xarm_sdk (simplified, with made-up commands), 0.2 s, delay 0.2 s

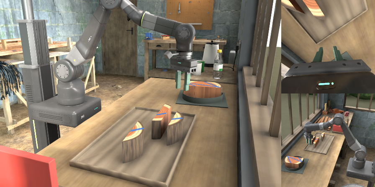R 666 -27 130, 0 1 -100, -88 48 1, 35. Base. Camera 861 -1008 402, -35 89 -29, 93 37 0
arm.set_servo_cartesian([666.3, -27.3, 129.9, 179.7, 0.4, -118.8])
arm.set_gripper_position(270)
base.move(0.0, 0.0, 0.0)

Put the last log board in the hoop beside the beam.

arm.set_servo_cartesian([651.0, -130.7, 127.9, 179.9, 0.1, -101.4])
